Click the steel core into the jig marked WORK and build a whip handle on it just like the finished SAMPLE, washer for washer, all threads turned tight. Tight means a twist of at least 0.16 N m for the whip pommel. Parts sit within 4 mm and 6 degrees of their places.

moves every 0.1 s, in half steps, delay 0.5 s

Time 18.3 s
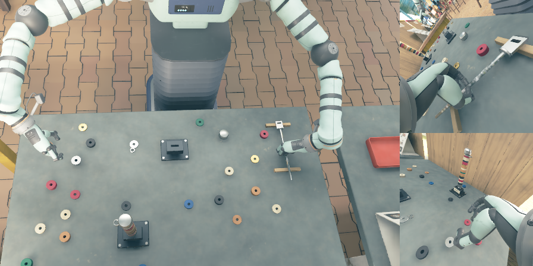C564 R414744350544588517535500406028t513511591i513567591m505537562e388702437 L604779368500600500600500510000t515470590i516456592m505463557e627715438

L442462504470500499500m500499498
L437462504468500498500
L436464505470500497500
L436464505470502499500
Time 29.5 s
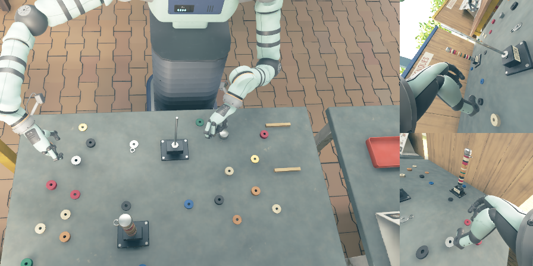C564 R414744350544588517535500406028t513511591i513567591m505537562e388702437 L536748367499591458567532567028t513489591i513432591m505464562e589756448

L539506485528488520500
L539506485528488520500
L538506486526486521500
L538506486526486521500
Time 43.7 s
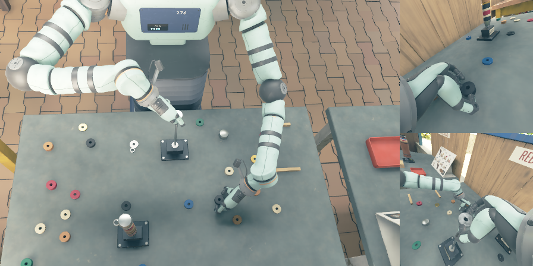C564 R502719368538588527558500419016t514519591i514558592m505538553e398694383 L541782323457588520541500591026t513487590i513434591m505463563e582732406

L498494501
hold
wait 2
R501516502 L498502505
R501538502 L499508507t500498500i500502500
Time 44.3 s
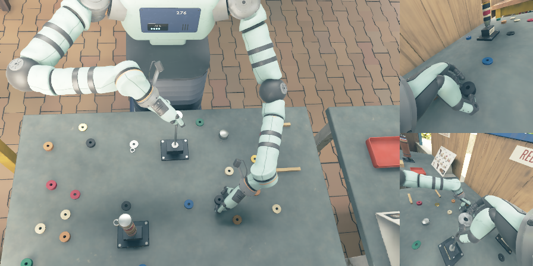C564 R502719368538588527558500419016t514519591i514558592m505538553e398694383 L541782322457588520541500591026t513487590i513434591m505463563e582732406

R499558503 Lt500496500i500505500
R499574503 Lt501496500
R498586501 Li501504500
R498596501 Lt501498500i501504500
R499598503 Li500504500
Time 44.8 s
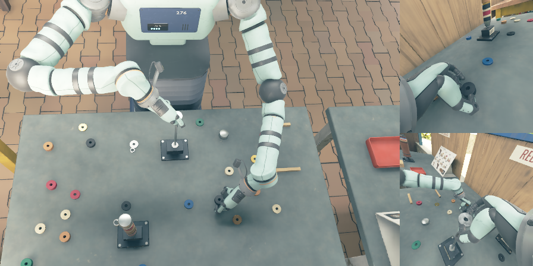C564 R502723368538588527558500419016t514519591i514558592m505538553e398697383 L540783323457588520542500591026t513487590i513434591m505463563e581732406

R499594503 Lt500498500
R499582503 Lt500499500m500500499
R499570503 Lt500491498i501509497m500500498
R499552503 Lt501484495i503515493m500500497
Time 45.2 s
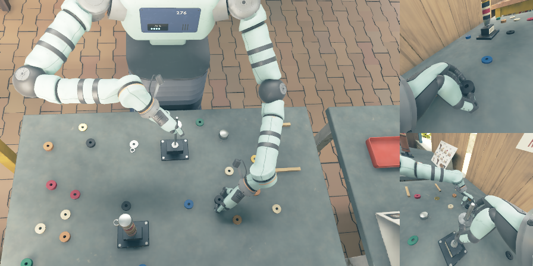C564 R502742368538588527558500419016t514519591i514558592m505538553e398710386 L541783323457588520541500591019t514483590i514439591m505463563e581733406

R501536502t500503499i501495499 Lt501484494
R501524502t500501500i500498500 Lt502483494i503516493m500500497
R499516503t500499500i500501500 Lt501485495i502515494
R499506503t500498500 Lt501486495i502514494m500500497
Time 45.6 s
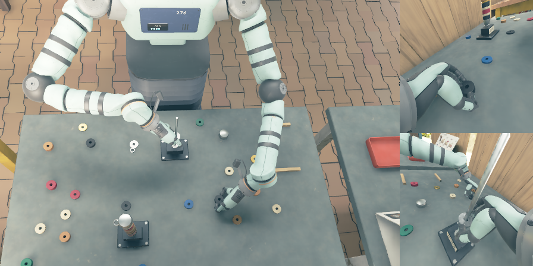C564 R502760368538588528558500419016t514519591i514558592m505538553e398723391 L541783323457588520541500591018t514483590i514441591m505463562e581733406

R496500500i500502499 L499494503t501488496i502513495
R481492489t500497500i500502500 L499478503t501489496i502512495m500500497
R463486476t499494500i499507499m500500501 L499458503t501490497i502511496
R444484463500506500500t498493500i499508500m500499505 L494440510t501491497i502510496m500500498
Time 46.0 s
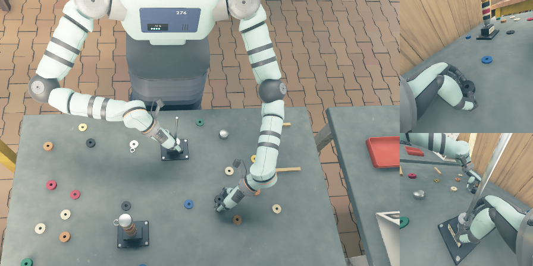C564 R502768368538588527558500419017t514519591i514559593m505538553e399727393 L541783323457588520541500591016t514481591i515442591m505463559e581732406

R426488454500512500500t498496499i499506499m500498506 L489428519t500492497i501509496m500500498
R417494450500522500500m500499506 L478422533
R413502447500530500500t501500499m500500505 L469418545t500493498i501508497m500499498e543472514
R412506448500532500500t501500500m500501504 L465416551
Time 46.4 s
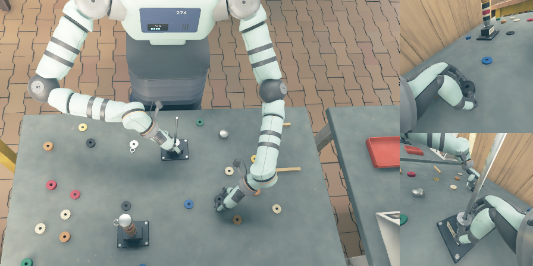C564 R499768366538588527558500419021t514516591i514561592m505538553e396724393 L541780323457588520541500591016t514481591i514442592m505463556e583731406

R412506450500532500500 L463416552
R414506449500534500500 L463416552t500494497i501507497
R414508449498534501500 L463416552
R413508447498534501500 L463416552
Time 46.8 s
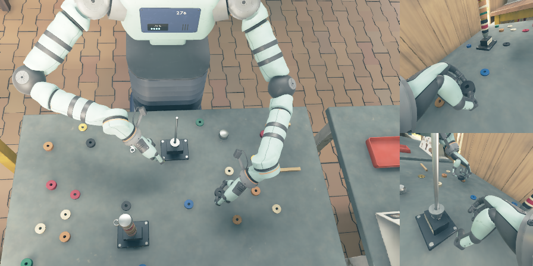C564 R483767355541588522548500412028t512511591i513568591m505536559e385719398 L537765328458589519541500591016t514481591i514442592m505463554e593727410

R413506447500532500500 L464416554
R414506449500532500500 L464416554
R414506449499534503500 L463416552t500493498i501509497
R416506448499534503500 L461420553
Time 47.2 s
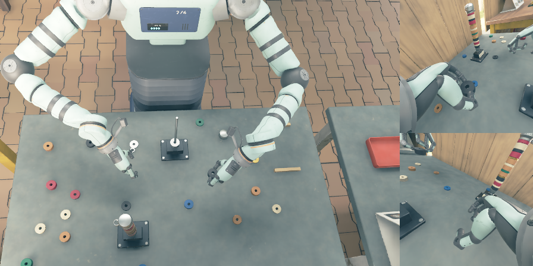C564 R464768343546588512524500403029t513511591i513568591m505537562e378717405 L529747338458589519541500591017t514481591i514442592m505462553e600719411

R416506448498534501500 L460426554
R414506449498534501500 L456448551
R416506448498534501500 L456470546
R416506448501534502500 L462486537
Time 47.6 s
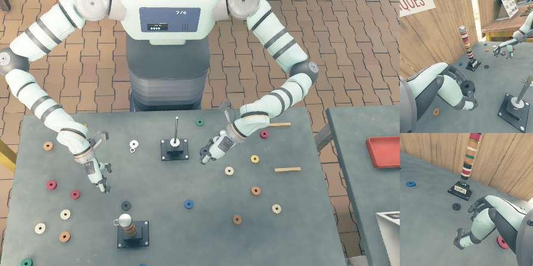C564 R445771331548588500500500400029t513511591i513568591m505537562e375716408 L521730350458589519541500591017t514481591i514442592m505462553e603709410

R419506449501534502500 L473494527
R422504452498532501500e519504479 L486498516t500494498i501508497
R429504455498528501500
R444500463499522503500
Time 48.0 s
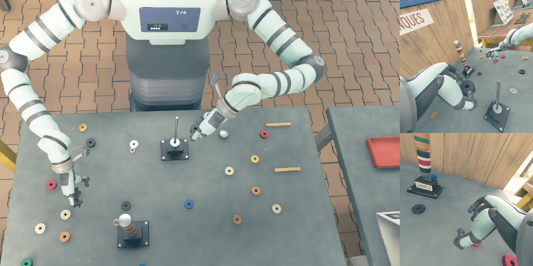C564 R424773317546588487472500404029t513511591i513568591m505537562e375716408 L510717362458589519541500591016t514481591i514442592m505462553e602701407

R463500476499518503500
R483498488
hold
R501496502
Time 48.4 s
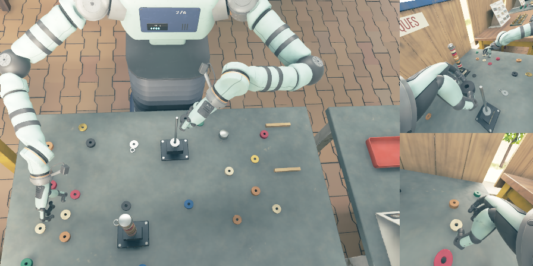C564 R408774306542588478453501412029t513511591i513568591m505537562e378717405 L506717365458588519541500591017t514481591i514442592m505462553e600701406

hold
hold
hold
R504496503
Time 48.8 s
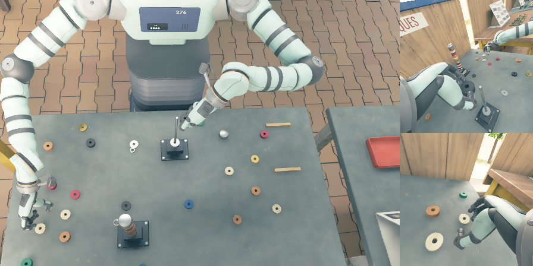C564 R400775301539588474444500417029t513511591i513568591m505537562e380718403 L506717365457588520541500591017t514481591i514442592m505462553e600701406

R505496502 L504498503
hold
L501498502
L501498502
hold
R497502495t500502500i500499500 L496496506
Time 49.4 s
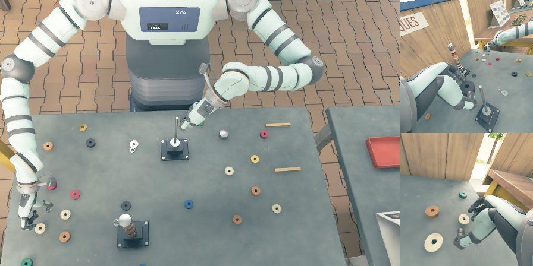C564 R401775301539588474444500417029t513511591i513568591m505537562e380718403 L507717365457588520541500591017t514481591i514442592m505462553e601701406

R490512480t501505499i501495499m500500499 L487496511
R487520473t500502500i500498500m500499500 L481498512
R488524477t501505499i501495499m500500499 L479498512e485510487
R493524486t500499501i500501501m500500501 L479500512
R497522495t500499500 L485502510
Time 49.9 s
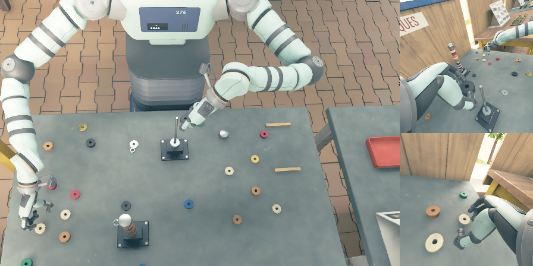C564 R400776301539588474444500417029t513511591i513568591m505537562e381718402 L506717365457588520541500591017t514481591i514442592m505462553e600701406

R500512500 L491502509
L497502508
Rt500499500 L500504504
L499506503
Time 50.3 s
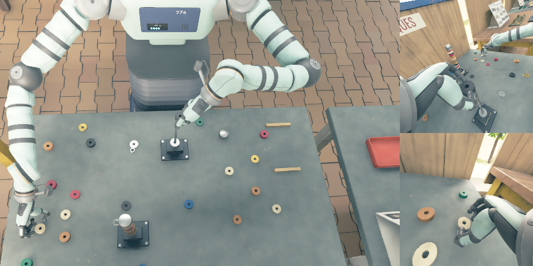C564 R398782295539588474444501417022t513515590i514564591m505537562e388721397 L502717367458588520541500591017t514481591i514442592m505462553e597702403

R501496502 L501508502
L501508502
L501506502
hold
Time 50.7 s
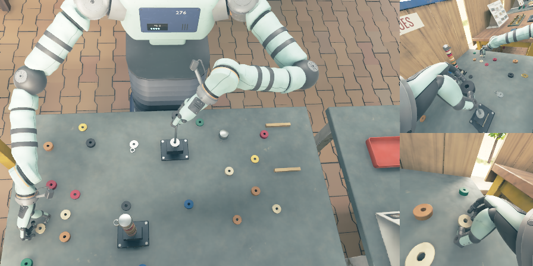C564 R398784295539588474444500417025t513513590i513566592m505537563e389722397 L500718368458588520541500591017t514481591i514442592m505462553e597703403

hold
L501498502
hold
R502500504 L501508502
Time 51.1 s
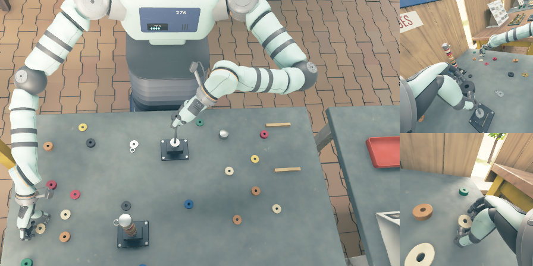C564 R397784295539588474444500417026t513513590i513566592m505537563e389722397 L500721368457588520541500591017t514481591i514442592m505462553e597704403

R504506503 L501524502
R504506503t501504500i501495500 L501542502
R502502504i500495500 L501558502
Ri500495500 L501572502
Rt500503500i500495500 L501582502
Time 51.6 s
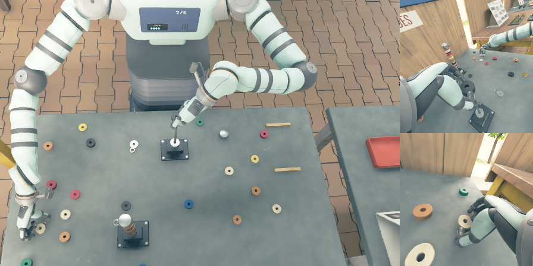C564 R397784295539588474444500417026t513513590i513566592m505537563e390722397 L500722368457588520541500591017t514481591i514442592m505462553e597705403

L501588502
L501588502
Rt499501500i500498500 L501580502
Rt500508498i502491497m500500498 L499566503
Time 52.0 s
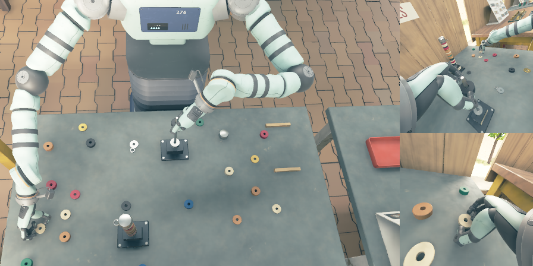C564 R397785295539588473444500417021t514516590i514561591m505537563e390723396 L500734368457588520542500591017t514481591i514442592m505462553e597714406

Rt501515495i503485493m500500497 L501550502
Rt501517495i503484492 L501536502
Ri503484492m500500497 L501526502t500497499i501504499
Ri502484493m500500497 L501518502t501500500i500501500
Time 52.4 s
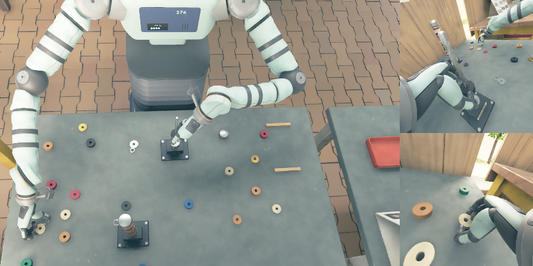C564 R397785295539588474444500417018t514517590i514559591m505537563e390723396 L500754368457588520542500591017t514481591i514442592m505462553e596726412

Rt500514495i502486494 L500510500t500501500i500499500
Rt500513496i500487495m500500497 Lt500502500i500498500
R502490504t500511496i502488495 L512496496t499503500i500498500
R504470503t500510497i502489496m500500498 L531488487t499503500i500497500
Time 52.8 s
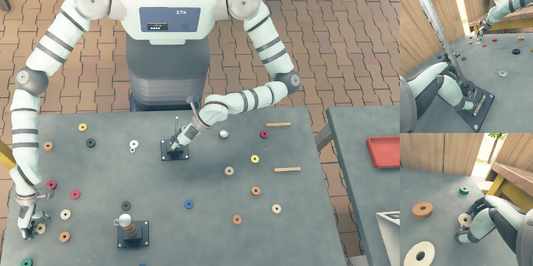C564 R397785295539588474444500417016t515518590i515557591m505537559e390723396 L500763368457588520542500591017t514481591i514442592m505462553e595731415

R511446508500498500500t500507497i502491497m500500498 L554486478500498500500t499508499i499492499m500501504
R523432520500492500500t500504498i501495498m500500498 L574486470498494501500t499505499i499493499m500500505e538478522
R543432532500486500500t500503498m500501498 L589494463498486501500m500500506
R563438545499478498500e462466523 L595504457500480500500t500501500m500500505
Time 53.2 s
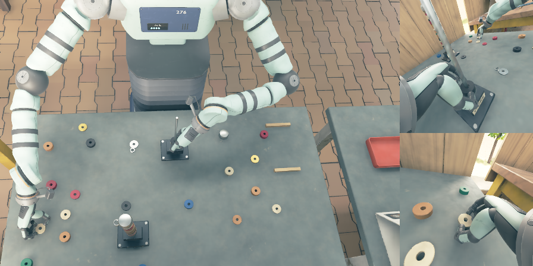C564 R398785295539588474444500417016t515519591i514558592m505537556e390722396 L501765368458588520541500591020t514483591i514440592m505462553e595732416

R575444552499472498500 L596512455500478500500m500500504
R579448555502470499500t500504499i501493498 L594514455500478500500m500501503
R579448557502470499500t500505498i501492497 L594514455500476500500
R579446557502470499500 L594512455500476500500
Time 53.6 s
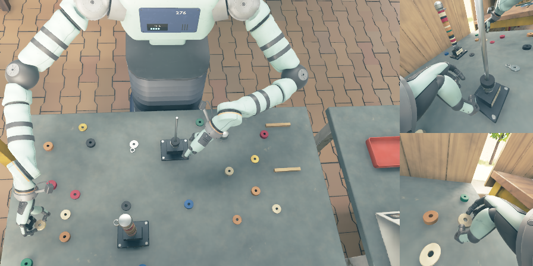C564 R404771299540588476450499413016t515519591i514558592m505537553e382717400 L519763359456588516535500594029t513489590i513432591m505463558e603727420

R579448557502470499500 L592512456499476498500m500500501
R579448555502470499500 L592512456499476498500
R580446554502470499500 L594514455499476498500
R580446554501472497500 L594514455499476498500
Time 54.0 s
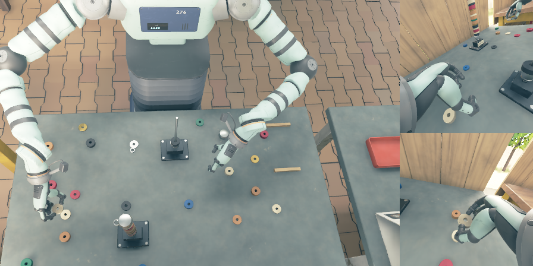C564 R419761310544588484467499406017t515519591i514558592m505538553e375710405 L537766350454588510520500598029t513489591i513432591m505464562e609723426

R579448557501472497500 L592512456500474500500
R579446557502470499500 L592512456498474501500
R580446554502470499500 L590512457499476498500
R580446554502470499500i501493497 L585512460499478498500
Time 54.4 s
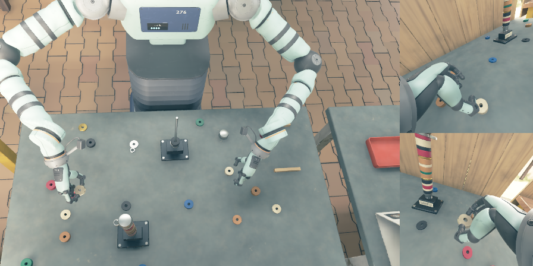C564 R436750322546589494488499401016t515519591i514558592m505538553e373705406 L558769340453588502503500600029t513489591i513432591m505464562e612722429

R579446555502470499500 L572510464499482498500
R579446555500470500500 L554506473499486498500
R580446554500470500500 L532502484499490498500
R579446555502472499500
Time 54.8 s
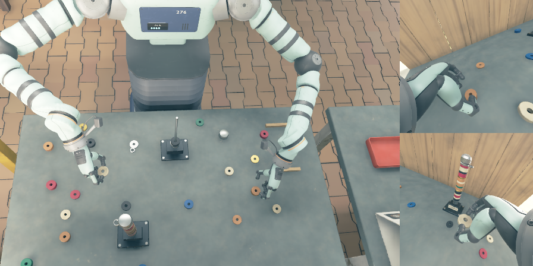C564 R453739334547588504509499400016t515519591i514558592m505538553e374701404 L578773330453588493484499599029t513489591i513432591m505464562e611722428

R579448555502472499500
R579452555501472497500 L499498503
R575464552499472498500
R566478548500476500500
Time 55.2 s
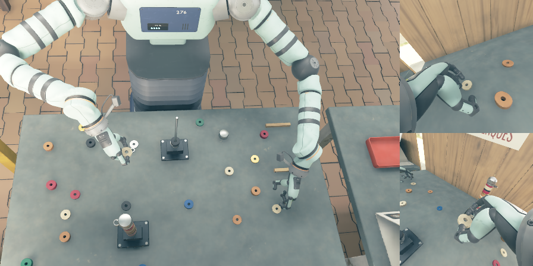C564 R471728345544589513530499405016t515519591i514558592m505538553e379697398 L591775324454588488474500597029t513489591i513432591m505464562e608722424

R553488539502482499500
R539496530502486499500
R523500520499492498500t499503499i501494498
R509498509499496498500t499501499i501495499
